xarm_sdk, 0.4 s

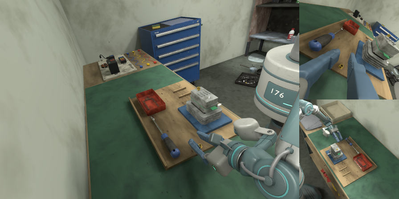R 612 -14 896, -4 -90 -42, -97 -6 23, 26. Base. Camera 863 238 1317, -29 -77 -57, -87 46 -16
arm.set_servo_cartesian([611.6, -14.5, 896.0, 151.4, -61.1, -60.9])
arm.set_gripper_position(250)
base.move(0.0, 0.0, 0.0)

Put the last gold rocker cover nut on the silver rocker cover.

arm.set_servo_cartesian([611.9, -14.3, 889.8, 151.8, -60.9, -61.1])
